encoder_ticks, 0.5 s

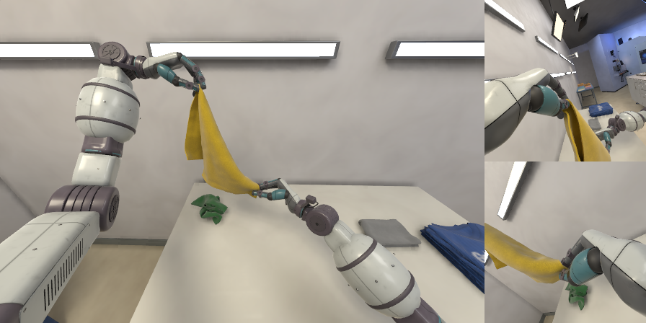R joints 33 38 -25 115 61 -24 61, 684 -58 1093, 17 97 -19, 98 -14 13, 0, tips 22 47 154, 31 63 155, 6 60 153. L joints 86 23 -10 74 108 -96 -23, 738 152 1461, -17 -68 -72, -22 74 -64, 0, tips 27 -71 148, 29 -87 154, 7 -50 148. Torso joints 524. Base. Head 0 30. Camera 172 1 1524, 87 0 -50, 0 -100 0
2422,2480,1767,3360,2743,1770,2746,0,22,47,154,31,63,155,6,60,153,3031,2309,1933,2885,3277,957,1783,0,27,-71,148,29,-87,154,7,-50,148,524,0,0,2048,2048,2388

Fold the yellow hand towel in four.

2483,2516,1817,3431,2587,1564,2821,0,26,85,136,28,37,142,7,51,148,2940,2356,1991,2915,3302,1011,1905,0,26,-89,137,29,-69,149,7,-49,148,525,0,0,2048,2048,2390
